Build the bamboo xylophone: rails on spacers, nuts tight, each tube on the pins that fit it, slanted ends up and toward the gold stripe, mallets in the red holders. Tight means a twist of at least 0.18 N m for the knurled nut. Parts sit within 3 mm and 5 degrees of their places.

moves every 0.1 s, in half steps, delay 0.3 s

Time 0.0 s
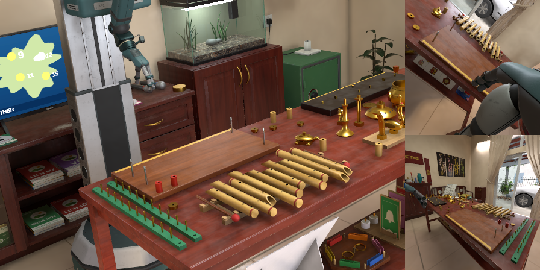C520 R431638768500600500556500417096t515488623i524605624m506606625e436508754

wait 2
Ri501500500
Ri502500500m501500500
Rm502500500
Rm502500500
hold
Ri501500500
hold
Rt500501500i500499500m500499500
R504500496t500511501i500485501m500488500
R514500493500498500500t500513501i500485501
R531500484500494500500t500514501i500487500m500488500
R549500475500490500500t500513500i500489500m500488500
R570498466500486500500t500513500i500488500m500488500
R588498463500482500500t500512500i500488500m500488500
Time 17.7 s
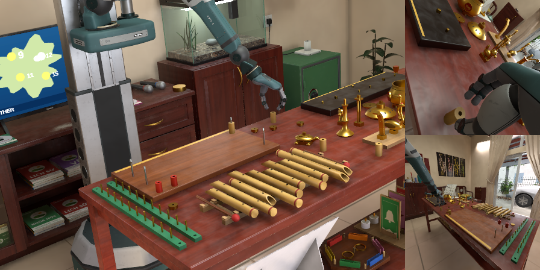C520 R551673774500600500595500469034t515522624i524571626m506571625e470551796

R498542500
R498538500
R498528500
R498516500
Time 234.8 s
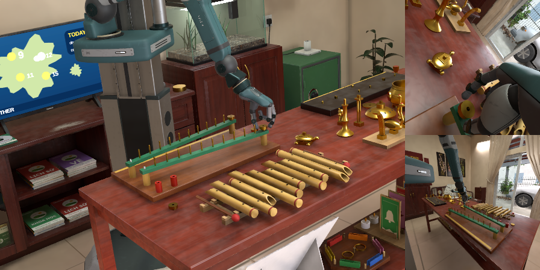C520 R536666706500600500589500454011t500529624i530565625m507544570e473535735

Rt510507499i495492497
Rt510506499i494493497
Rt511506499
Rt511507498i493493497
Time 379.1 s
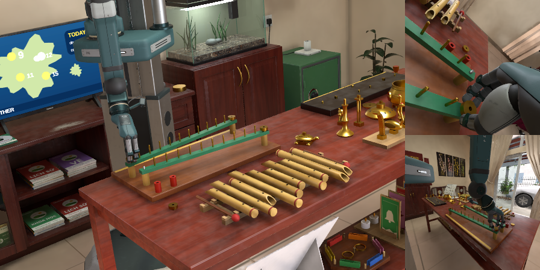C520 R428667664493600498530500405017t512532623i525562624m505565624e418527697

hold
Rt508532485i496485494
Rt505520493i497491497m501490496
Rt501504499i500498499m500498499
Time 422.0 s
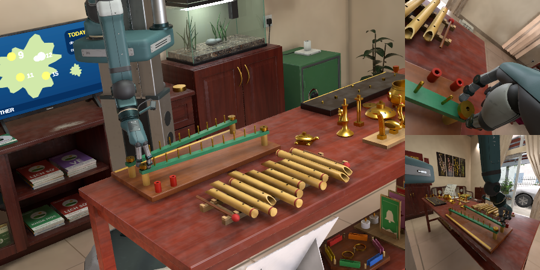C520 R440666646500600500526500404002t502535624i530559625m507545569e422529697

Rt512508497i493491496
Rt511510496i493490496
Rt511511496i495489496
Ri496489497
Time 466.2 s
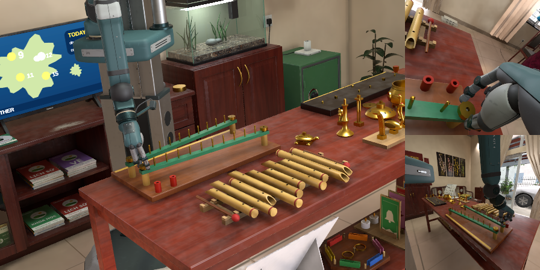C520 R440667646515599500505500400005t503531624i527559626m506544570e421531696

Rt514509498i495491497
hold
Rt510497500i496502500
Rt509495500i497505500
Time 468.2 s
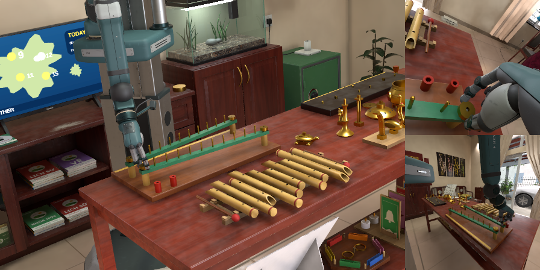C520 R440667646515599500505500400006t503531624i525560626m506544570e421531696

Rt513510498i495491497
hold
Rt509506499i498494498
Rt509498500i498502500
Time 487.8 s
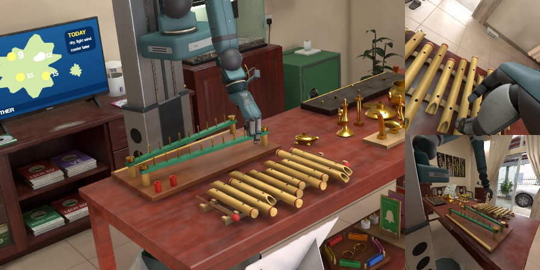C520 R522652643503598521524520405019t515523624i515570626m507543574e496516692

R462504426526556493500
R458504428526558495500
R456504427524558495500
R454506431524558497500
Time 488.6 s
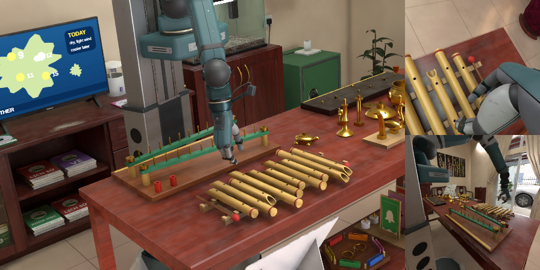C520 R509653614538584539454554430019t515523624i515570626m507543574e486536679

R489566483504514500500
R498550496
R500532500
R500514500
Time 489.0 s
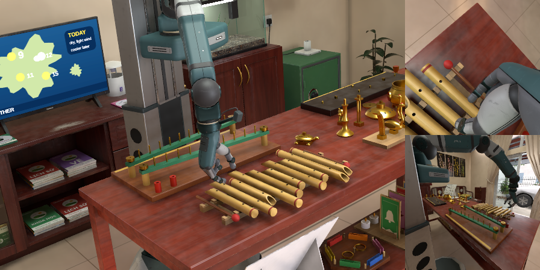C520 R502664605548580537436560452019t515523624i515570626m507543574e483556674

hold
hold
hold
hold
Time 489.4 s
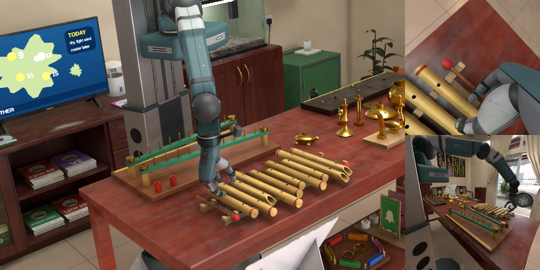C520 R502670604548580536436560452019t515523624i515570626m507543574e483559674

R500510500
R500524500
R500538500
R502544502
R502540502
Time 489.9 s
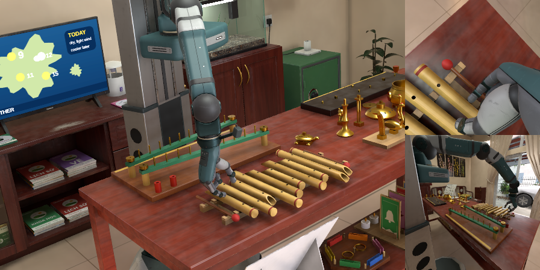C520 R502672604548580536436560452019t515523624i515570626m507543574e483561674

R500530500
R500516500
hold
hold
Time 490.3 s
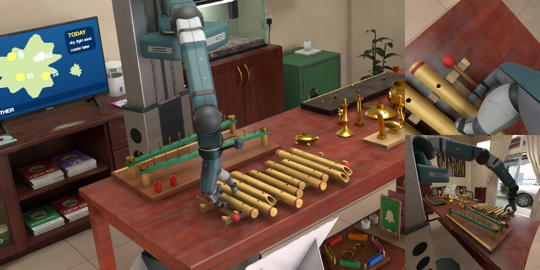C520 R502680605548580536436560452018t515523624i515568625m507543574e483569674

Rt500504500i500496500
Ri500495500
Rt500504500i500495500
Rt500504500i500495500
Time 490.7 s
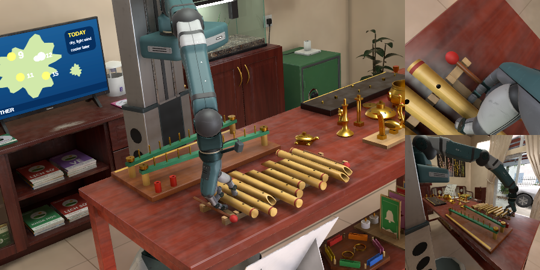C520 R502681605548580536436560452017t515524624i515569626m507543574e483570674

Rt500504500i500495500
Rt500502499i500497499
Rt500509498i501490497m500500498
Rt501516495i502484494m500500497
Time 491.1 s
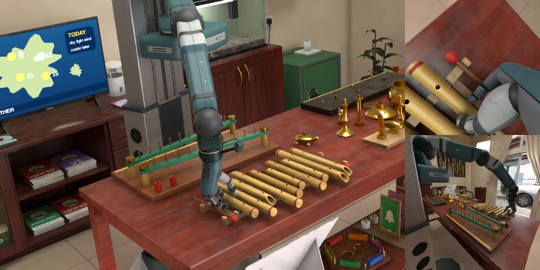C520 R502681605548580536436560452011t515528625i515564626m507543574e483570674

Rt502518495i503483494m500500497
Rt502519495i503482494m500500497
Rm500500497
Rm500500497
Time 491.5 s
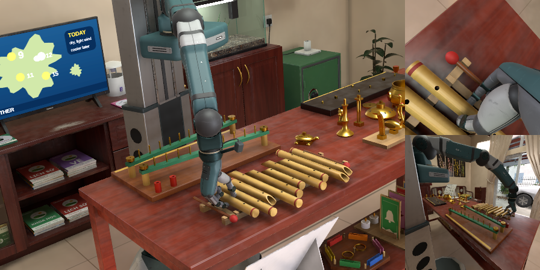C520 R502681605548580536436560452009t515529624i515562625m507544571e483570674

Rt502518494m500500497
R500498500
R500490500m500500497
R500476500
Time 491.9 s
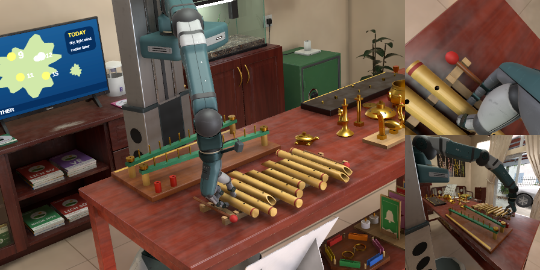C520 R502681605548580536436560452009t515529624i515562625m507544568e483570674

R500452500m500500497
R498428502
R489408509
R479400525m499501499
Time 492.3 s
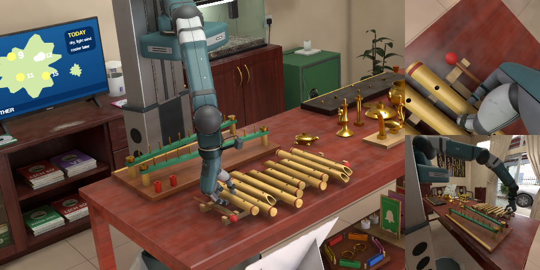C520 R502676605548580536436560452009t515529624i515562625m507544565e483564674

R463414548502498500500
R448438571
R437468587
R435486594
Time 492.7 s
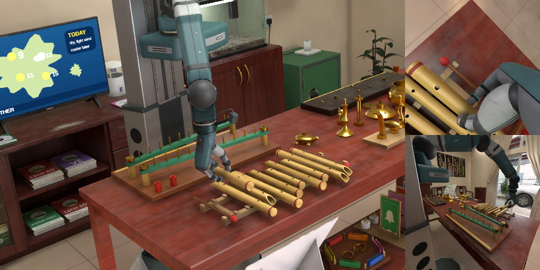C520 R498657610548580536436560451009t515529624i515562625m506545563e480542676

R436498599502498500500
R442500601
R446500603
R448500605
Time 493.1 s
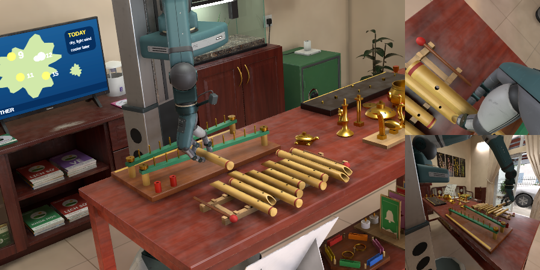C520 R485653628548580536437560451009t515529624i515562625m506545563e474525682

R452500605
R456500606
R462500608
R466500608
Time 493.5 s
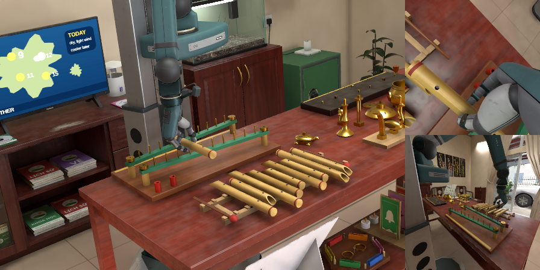C520 R475653647548580537437560451009t515529624i515562625m506545563e469517686

R472502599
R479504581500500500500
R487512549
R495518522
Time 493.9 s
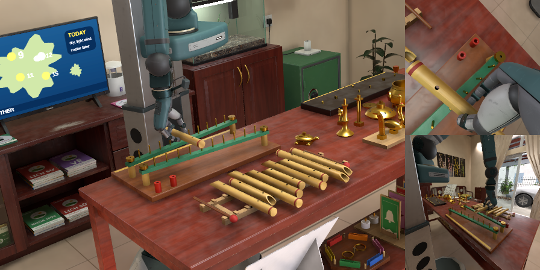C520 R467653671548580537437560451009t515529624i515562625m506545563e461509693

R500514506
R500506500
hold
hold
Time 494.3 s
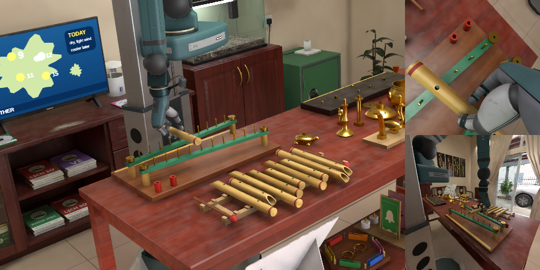C520 R465656678548580537437560451009t515529624i515562625m506545563e459510693

R498504500
R498508502502502500500
R498510502
R498512502
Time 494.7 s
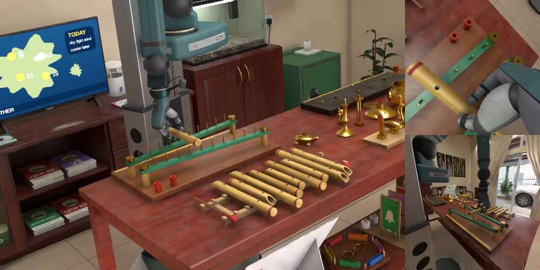C520 R465656678548580537437560451009t515529624i515562625m506545563e459510692

R500512500
R500512500
R500514500
R500518500
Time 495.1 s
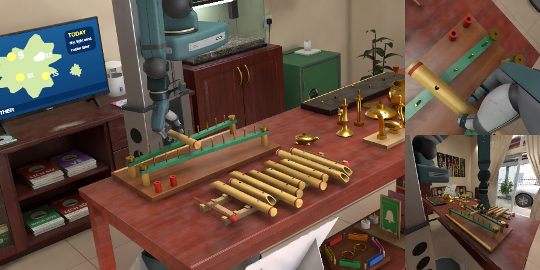C520 R465659679548579537436561452009t515529624i515562625m506545563e458513691

R500522500
R500522500
R500520500
R500518500
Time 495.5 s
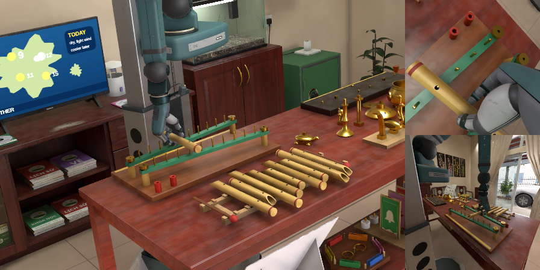C520 R465662678548580537436561452009t515529624i515562625m506545563e458515689

R500512500
hold
R500500500
hold
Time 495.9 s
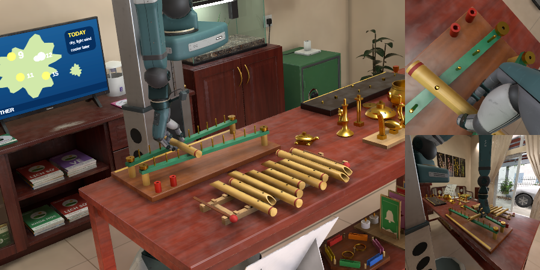C520 R465666678548579537436561452009t515529624i515562625m506545563e457519686

hold
Rt501516495i503484494
Rt500507498i501493498
Rt500499500i500501500
Rt500498500i499503500
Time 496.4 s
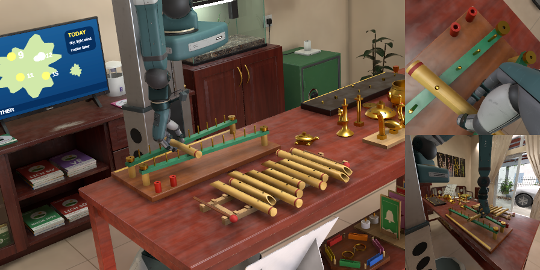C520 R465666678548580537436561452009t515529624i515562625m506545563e457519686

Rt500496500i500504500
Rt500494500i500507500m500500502
Rt500496500m500499507
Ri500503500m500499509
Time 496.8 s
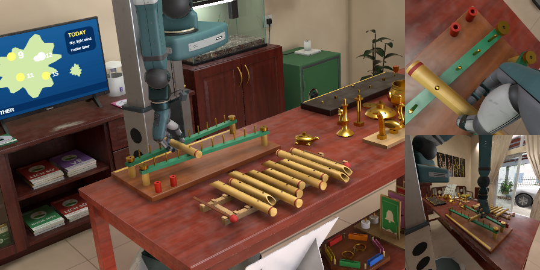C520 R465666678548580537436561452013t515527624i515565626m506545563e457519686

Rm500499507
Rm500500505
Rm500500502
Rm500500502
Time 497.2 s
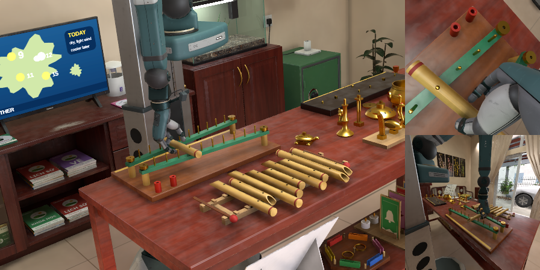C520 R465666678548580537436561452019t515523624i515571626m506543570e457519686

hold
hold
R500492500
R500482500
R502460498
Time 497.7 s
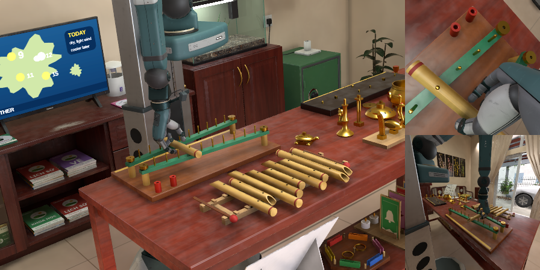C520 R465666678548580537436561452019t515523624i515571626m506543574e457519686

R502440492
R512442463
R524460427
R538482402500498500500
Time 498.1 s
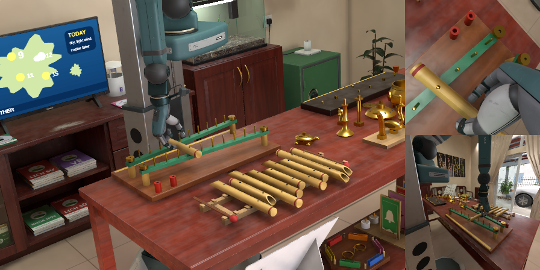C520 R465659678548580537436560452019t515523624i515571626m506543574e458513691

R544494392
R550498395
R554500399
R558500401
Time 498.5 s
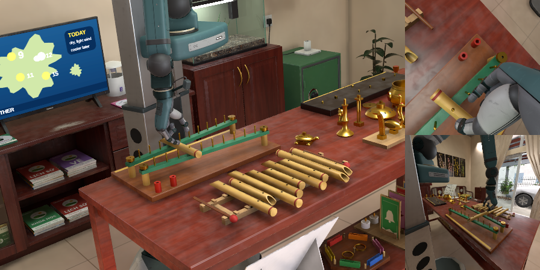C520 R472653660548580537437560452019t515523624i515571626m506543574e465512690

R562500401
R568500404
R571500408
R575500412498502500500
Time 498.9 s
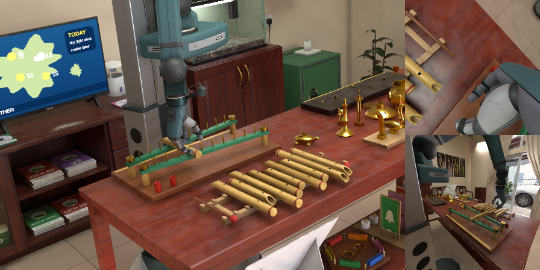C520 R483653639548580537437561452019t515523624i515571626m506543574e473520685

R577502416
R574518422
R570540432
R551560453
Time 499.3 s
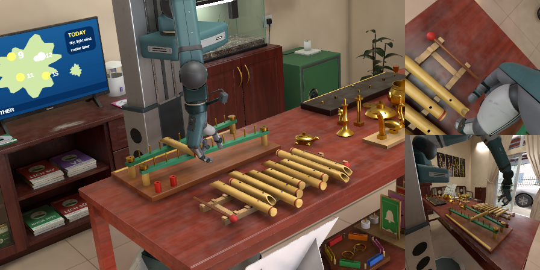C520 R499653621548580537436560452019t515523624i515571626m506543574e481531680

R527572476
R508562492
R500544498
R500522500
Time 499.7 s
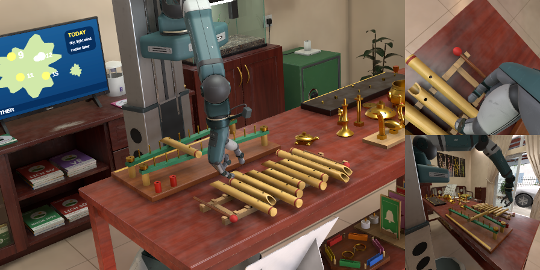C520 R510662611548580537436560452019t515523624i515571626m506543574e487545676

hold
R500500500
hold
hold
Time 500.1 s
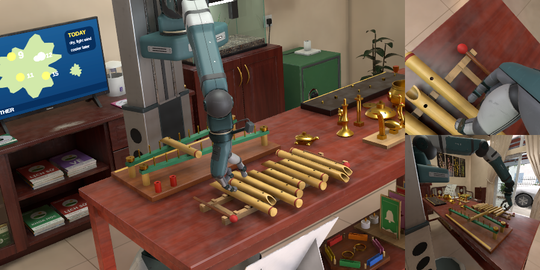C520 R510670611548580537436560452019t515523624i515571626m506543574e487554675

R498508500
R498518500
R498530500498502500500
R498540500
R500542500
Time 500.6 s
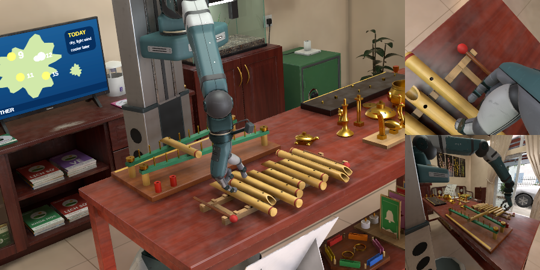C520 R510672611548580536436560452019t515523624i515571626m506543574e487556675

R500534500
R500520500
hold
hold
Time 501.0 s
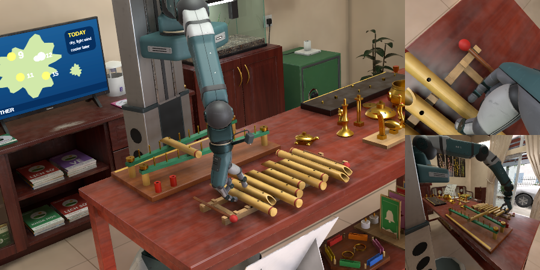C520 R510680610548580536436560452019t515523624i515571626m506543574e487562674

Rt500502500i500497500
Rt500505500i500494500
hold
Rt500504500i500494500
Rt500504500i500494500
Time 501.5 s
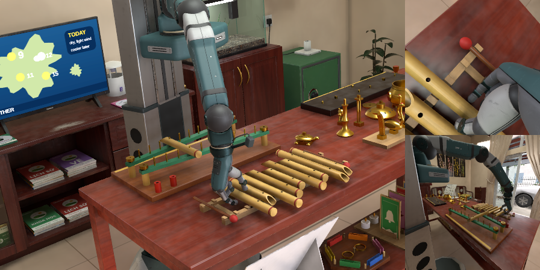C520 R510681610548580535436560452018t515524624i515570626m506543574e487563674

Ri500494500
Rt500503499i500495498
Rt501510497i502489496m500500498
Rt502517495i503484494m500500497
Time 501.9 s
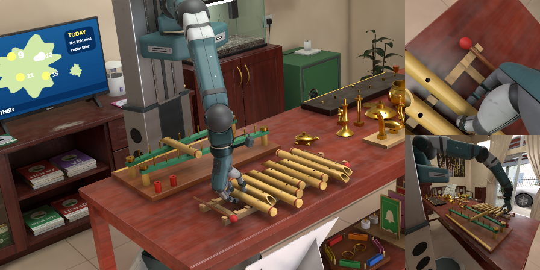C520 R510681610548580535436560452011t515528624i515564626m506543574e487563674

Rt502518494i503484494m500500497
Rt501519494i502483494m500500497
Rt501518495m500500497
Ri503483494m500500497
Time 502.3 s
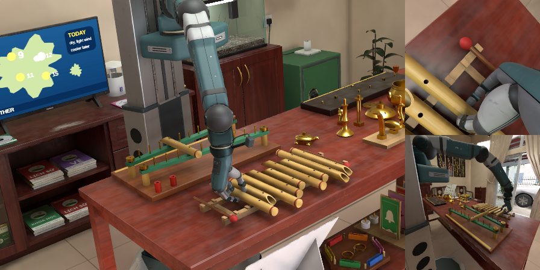C520 R510681610548580535436560452009t515529624i516561625m506543573e487563674

Rm500500497
R500494500e500494500
R500478500m500500497e500480500
R500460500e500462500
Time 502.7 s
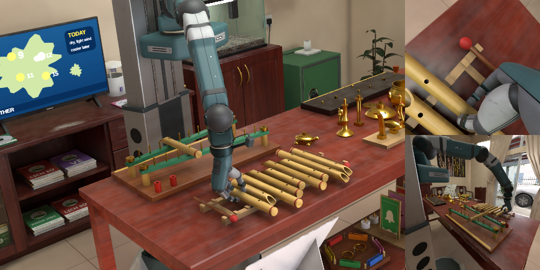C520 R510680610548580535436560452008t515529624i516561625m506543569e487563674

R500448500m500500497e500450500
R500446500e500448500
R500452500e500454500
R500466500t502518495m500501499e500466498
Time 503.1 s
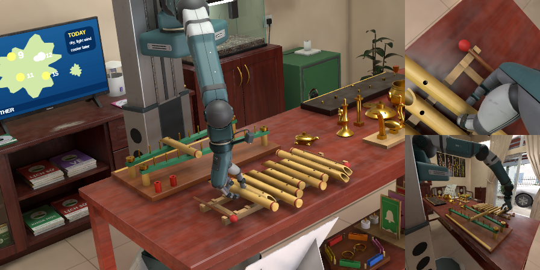C520 R510676610548580535436560452008t515530624i516561625m506544566e487559674

R500482500e500482498
Re502494498
hold
hold
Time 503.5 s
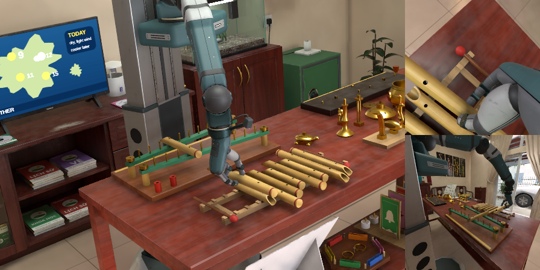C520 R510666610548580535436560452008t515530624i516561625m506544563e487549674

hold
R500490500
R500478500
R500456500
